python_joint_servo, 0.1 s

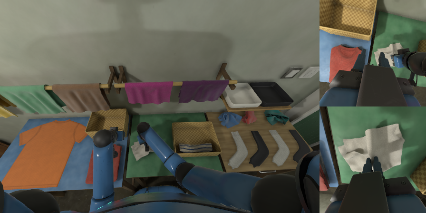R joints -38 18 73 0 -90 17, 445 72 837, 0 1 -100, 36 -93 -1, 10. L joints 1 -12 134 0 -92 -1, 441 219 1008, 49 0 -87, 0 -100 0, 40. Torso joints 765. Base. Head -3 52. Camera 105 -4 1684, 62 -3 -78, -5 -100 0
right.servo_j([-0.664, 0.313, 1.266, 0.007, -1.577, 0.300])
right.gripper.move(0.010)
left.servo_j([0.011, -0.208, 2.332, 0.003, -1.608, -0.013])
left.gripper.move(0.040)
torso.move(0.765)
base.move(0.000, 0.000, 0.000)
head.move(-0.053, 0.900)

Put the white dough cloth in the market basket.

right.servo_j([-0.666, 0.310, 1.339, 0.001, -1.653, 0.302])
right.gripper.move(0.005)
